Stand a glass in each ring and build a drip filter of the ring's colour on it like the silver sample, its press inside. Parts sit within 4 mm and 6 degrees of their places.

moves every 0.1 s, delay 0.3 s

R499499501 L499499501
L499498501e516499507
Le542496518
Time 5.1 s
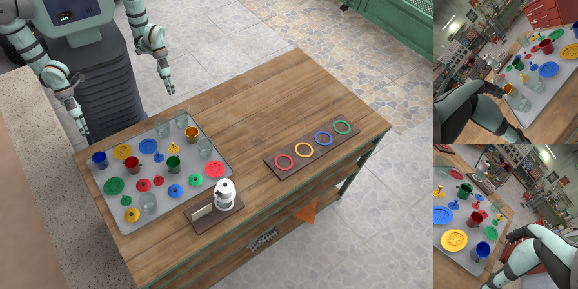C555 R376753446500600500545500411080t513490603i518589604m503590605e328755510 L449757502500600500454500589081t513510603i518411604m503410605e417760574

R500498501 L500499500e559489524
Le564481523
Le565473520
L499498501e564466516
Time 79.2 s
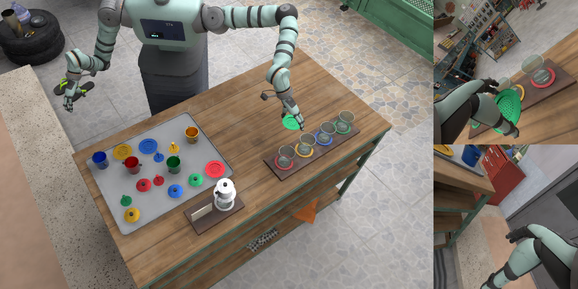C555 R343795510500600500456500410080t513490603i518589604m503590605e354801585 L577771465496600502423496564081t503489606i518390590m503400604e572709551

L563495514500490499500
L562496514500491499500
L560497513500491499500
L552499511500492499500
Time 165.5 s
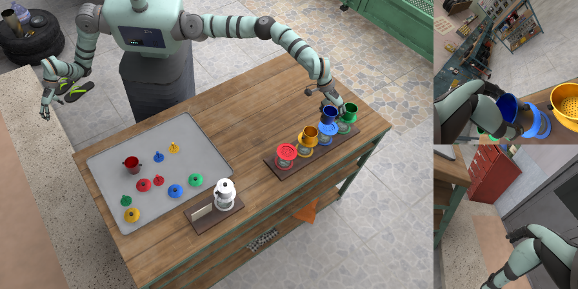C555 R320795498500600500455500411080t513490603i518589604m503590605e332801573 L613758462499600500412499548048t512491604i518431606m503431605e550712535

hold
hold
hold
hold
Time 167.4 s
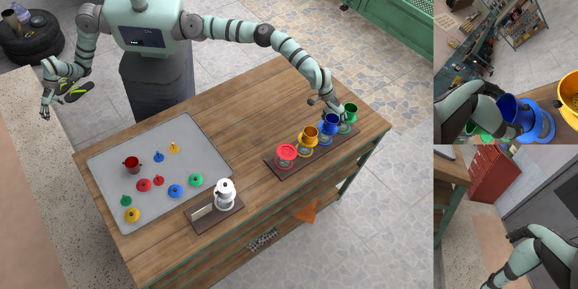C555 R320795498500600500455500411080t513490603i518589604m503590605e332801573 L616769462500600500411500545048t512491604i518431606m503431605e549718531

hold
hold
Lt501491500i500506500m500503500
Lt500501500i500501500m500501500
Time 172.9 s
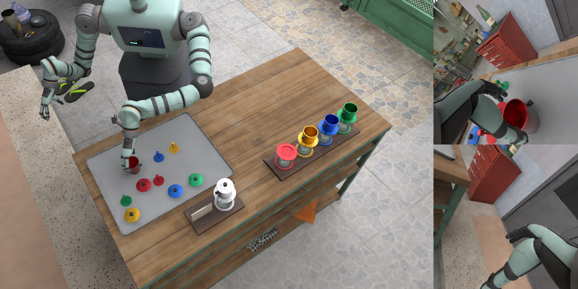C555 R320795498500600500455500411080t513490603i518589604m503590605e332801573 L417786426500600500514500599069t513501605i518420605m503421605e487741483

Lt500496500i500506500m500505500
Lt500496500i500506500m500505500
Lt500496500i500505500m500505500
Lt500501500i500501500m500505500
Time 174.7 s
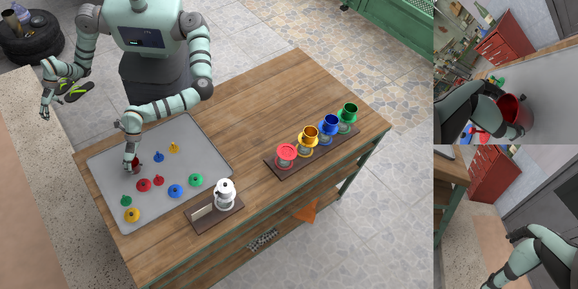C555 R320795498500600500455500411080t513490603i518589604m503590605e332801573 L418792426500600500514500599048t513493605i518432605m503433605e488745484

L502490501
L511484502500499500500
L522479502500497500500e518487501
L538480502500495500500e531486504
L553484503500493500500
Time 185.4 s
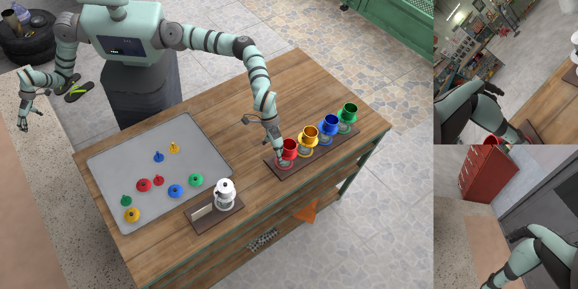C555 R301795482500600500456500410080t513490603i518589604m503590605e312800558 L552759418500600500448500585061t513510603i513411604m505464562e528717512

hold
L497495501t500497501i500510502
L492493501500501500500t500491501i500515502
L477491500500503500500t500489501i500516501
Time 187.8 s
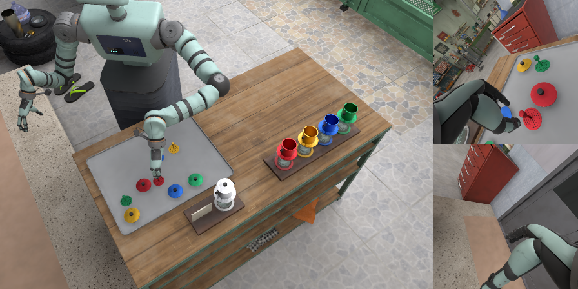C555 R301795482500600500456500410080t513490603i518589604m503590605e313800558 L444784412501600500496500600017t513481605i513440605m505464563e503738482

hold
hold
hold
L501498501
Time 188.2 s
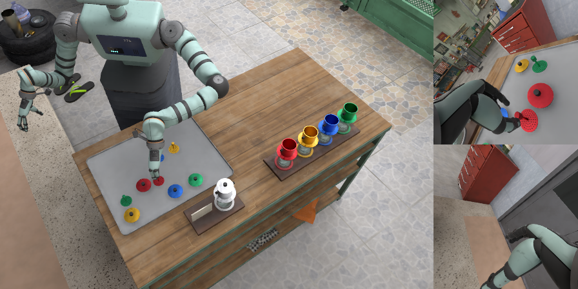C555 R301795483500600500456500410080t513490603i518589604m503590605e313800558 L444785412500600500496500600017t513481605i513440605m505464563e502739481

hold
L501499501
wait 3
L500500501t500494500i500505500
L500502501
L500507502t500494500i500505500
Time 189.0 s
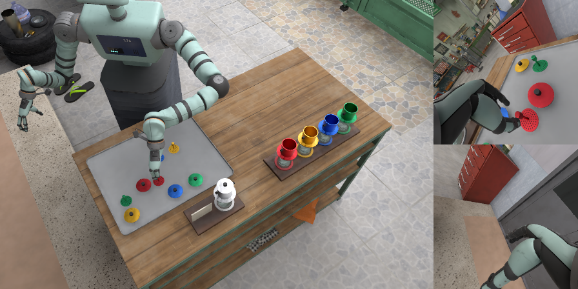C555 R301795482500600500456500410080t513490603i518589604m503590605e313800558 L444786412500600500496500600017t513481605i513440605m505464563e503739482

L500510502t500495500i500505500
L500509501t500495500i500505500
L500506501t499495500i500506500
Lt500494500i501506500
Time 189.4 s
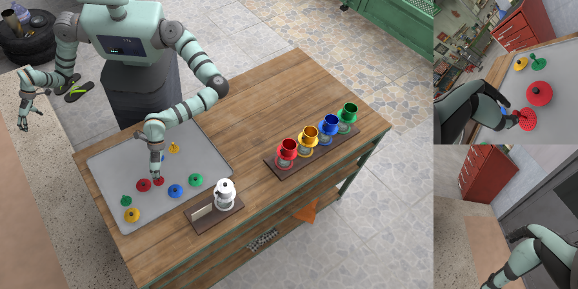C555 R301795482500600500456500410080t513490603i518589604m503590605e313800558 L444788412500600500496500600008t513475605i513445606m505464563e502740482

Lt500497499i500503499
Lt501494497i501506497m500500498
Lt502490496i502510496m500500497
Lt502489496i502511496
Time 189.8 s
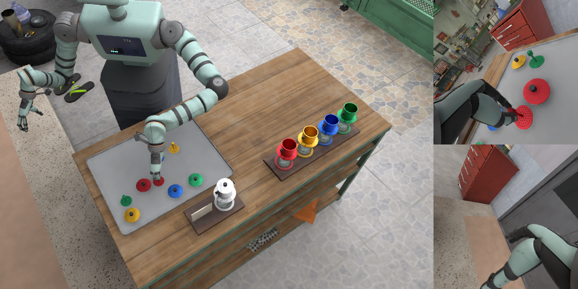C555 R301795483500600500456500410080t513490603i518589604m503590605e313800558 L444791412500600500496500600002t512471605i513449606m505463563e502742482

Lm500500497
Lt501490497m500500497
hold
Lm500500497
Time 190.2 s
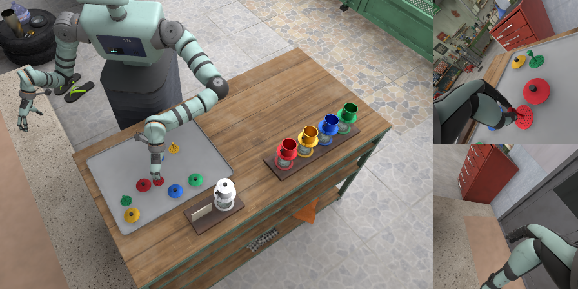C555 R301795482500600500456500410080t513490603i518589604m503590605e313800558 L444791412500600500496500600001t513470604i514450605m506463560e502742482

L501495501
L502490501
L509481502500499501500m500500498
L520474504500496501500
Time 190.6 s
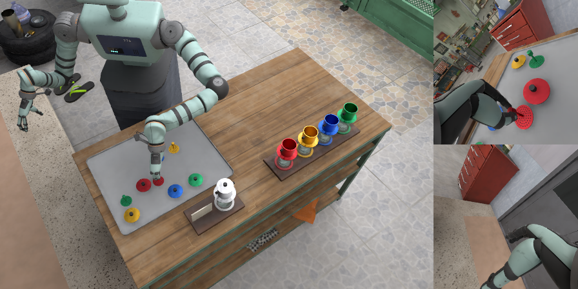C555 R301795482500600500456500410080t513490603i518589604m503590605e313800558 L444791412500600500496500600001t513471604i513450605m506463557e502742482

L536474507500493500500
L551476509500490500500m500499498
L560478510500488500500
L564479511500488500500
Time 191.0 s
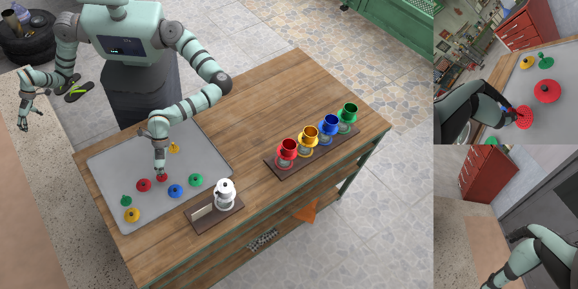C555 R301795482500600500456500410080t513490603i518589604m503590605e313800558 L450782413499600500492500600001t513470604i513450605m506463554e506738484

L564480511501487500500
L564480511501487499500
L564479511500487499500
L563479511500487500500
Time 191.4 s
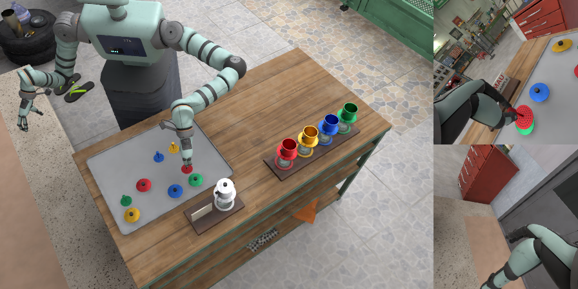C555 R301795483500600500456500410080t513490603i518589604m503590605e313800558 L477773417499600499475500597002t513470604i513450605m506462553e519729496

L563479511500487500500
L564480511500488499500
L563480511500488499500
L563479511500487499500
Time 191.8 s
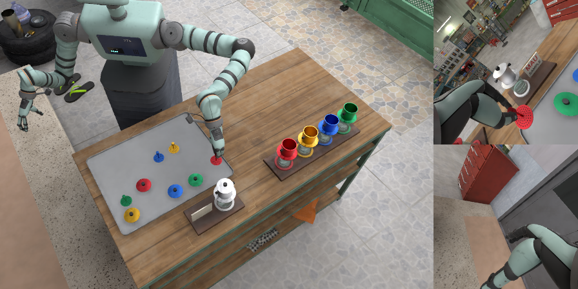C555 R301795483500600500456500410080t513490603i518589604m503590605e313800558 L505765422499600500456500590002t513470604i513450605m506462553e527719510

L563479511501487499500
L563480511500487500500
L563483511500487499500
L562487511500488499500
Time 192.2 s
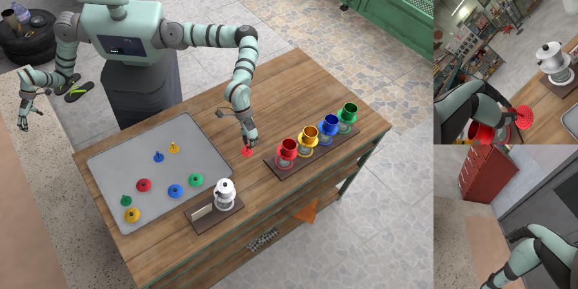C555 R301795483500600500456500410080t513490603i518589604m503590605e313800558 L534757426499600500440500580002t513470604i513450605m506462553e530711519

L554494509500489499500
L542500507500491499500
L525503505500494499500
L510503503
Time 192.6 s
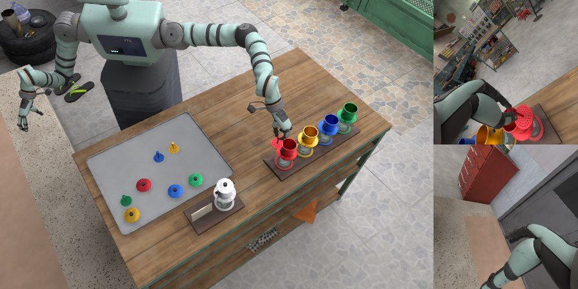C555 R301795482500600500456500410080t513490603i518589604m503590605e313800558 L561751431499600500426499567002t513470604i513450605m506462553e530710521

L502501502
hold
L499498501500500499500
hold
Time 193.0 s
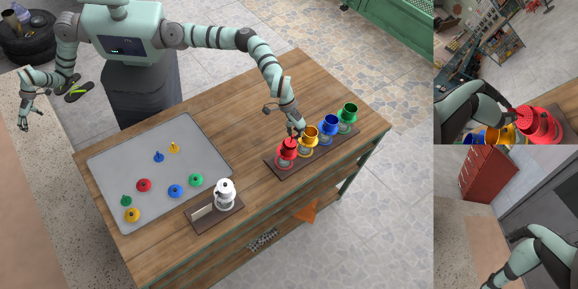C555 R301795482500600500456500410080t513490603i518589604m503590605e312800558 L571752432499600500421499562002t513470604i513450605m506462553e530713518

hold
L498499501500500499500
L498502501
L498508502500500499500
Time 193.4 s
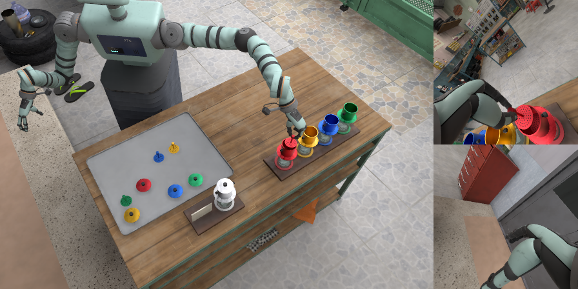C555 R301795482500600500456500410080t513490603i518589604m503590605e313800558 L571752432500600500421500562002t513470604i513450605m506462553e530713518

L498515502500500499500
L498521501
L498523501e500504498
L499520501e499502498
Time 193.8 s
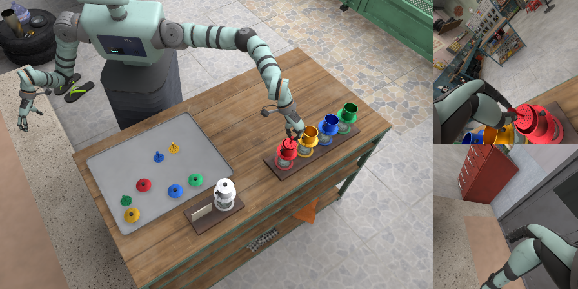C555 R301795482500600500456500410080t513490603i518589604m503590605e313800558 L571756432501600500421501562002t513470604i513450605m506462553e530713518

L499514501e500504496
L499508501
L499504502
hold
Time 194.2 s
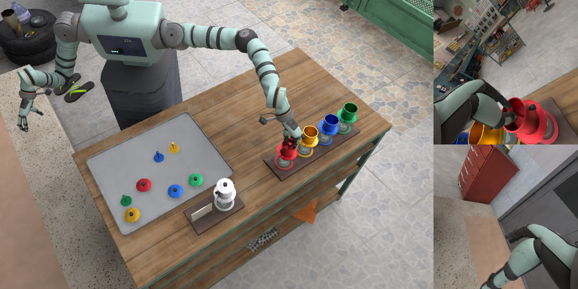C555 R301795482500600500456500410080t513490603i518589604m503590605e312800558 L571766432502600500421501562002t513470604i513450605m506462553e530714518

hold
hold
hold
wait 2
L498497501
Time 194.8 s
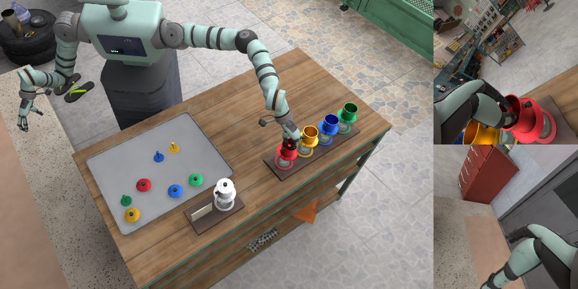C555 R301795482500600500456500410080t513490603i518589604m503590605e313800558 L571768432501600500421501562002t513470604i513450605m506462553e530715518

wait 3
Lt501495498i501505498
Lt501500500i500501500
Lt500501500i500499500
Lt500501500i500498500
Lt500502500i500498500
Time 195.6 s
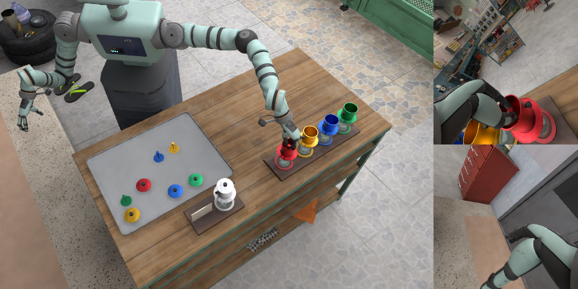C555 R301795482500600500456500410080t513490603i518589604m503590605e313800558 L570768432501600500421501562002t513471604i513450605m506462553e530715518

hold
Lt500502500m500500501
Lm500501504
Lt499501500m500501503
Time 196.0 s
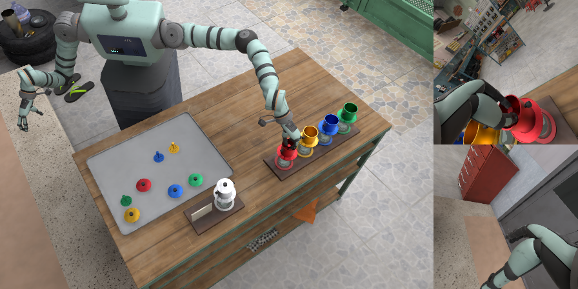C555 R301795482500600500456500410080t513490603i518589604m503590605e313800558 L570768432501600500421501562005t514473604i513448605m506462553e530715518

Li499499500m500501506
L500497502m500500504
L500494502m500500503
L499489501m500500502
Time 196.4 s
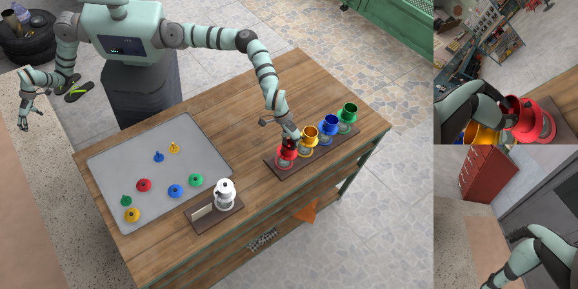C555 R301795482500600500456500410080t513490603i518589604m503590605e313800558 L570768432501600500421501562007t513474604i513447605m506463556e530715518

L499483501
L499482501m499500502
L499487501
L499492501m500500502
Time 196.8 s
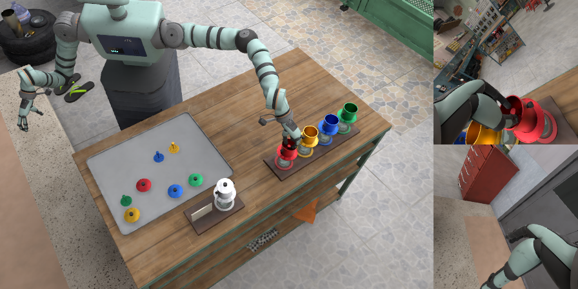C555 R301795482500600500456500410080t513490603i518589604m503590605e313800558 L570766432501600500421501562007t513475604i513446605m506464560e530715518

hold
hold
hold
L497496501t500506500i500495500
